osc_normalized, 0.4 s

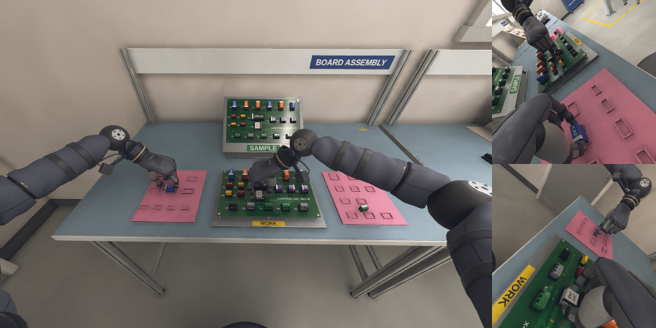R 510 15 45, 0 0 -100, -11 99 0, 11, tips 15 28 124, 16 64 125, 6 44 63, -10 42 57, -22 42 51. L 511 333 27, 0 0 -100, -12 99 0, 12, tips 16 -28 124, 16 -67 126, 7 -44 64, -9 -41 57, -21 -40 52. Base. Camera 132 11 517, 73 10 -67, 13 -99 0

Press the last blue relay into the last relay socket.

[0.006, 0.000, 0.036, 0.000, 0.000, 0.000, 1.00, 0.000, 0.000, 0.000, 0.000, 0.000, 0.000, 0.000, 0.000, 0.000, 0.000, 0.000, 0.000, 0.000, 0.000, 0.000, 0.000, 0.000, 0.000, 0.000, 0.000, 0.000, 1.00, 0.000, 0.000, 0.000, 0.000, 0.000, 0.000, 0.000, -0.006, -0.005, -0.006, -0.005, -0.004, -0.003, -0.007, -0.006, 0.000, 0.000, 0.000]
